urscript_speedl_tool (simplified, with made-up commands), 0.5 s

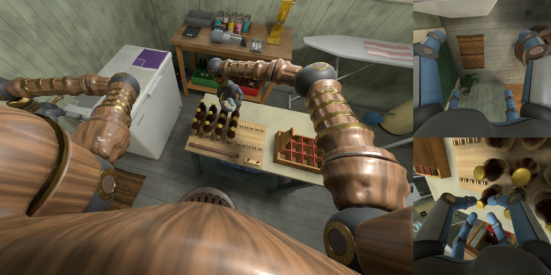R 181 687 582, 48 87 -13, -41 36 84, 41, tips 0 -30 179, 31 0 179, 0 31 179, -31 0 179. L -737 642 379, 0 100 -1, 90 0 44, 195, tips 0 110 179, 110 0 179, 0 -110 179, -110 0 179. Base. Camera 879, 0 89 46, 100 0 0

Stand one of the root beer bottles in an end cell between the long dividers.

right: speedl(in_tool([-0.002, 0.000, 0.061, 0.00, 0.00, 0.00]), a=5)
right: rq_move(223)
right: set_thumb([0.000, 0.011, 0.000])
right: set_index([-0.016, 0.000, 0.000])
right: set_middle([0.000, -0.016, 0.000])
right: set_ring([0.006, 0.000, 0.000])
left: speedl(in_tool([0.000, 0.001, -0.001, 0.00, 0.00, 0.00]), a=5)
left: rq_move(0)
left: set_thumb([0.000, 0.000, 0.000])
left: set_index([0.000, 0.000, 0.000])
left: set_middle([0.000, 0.000, 0.000])
left: set_ring([0.000, 0.000, 0.000])
set_base([0.000, 0.000, 0.000])
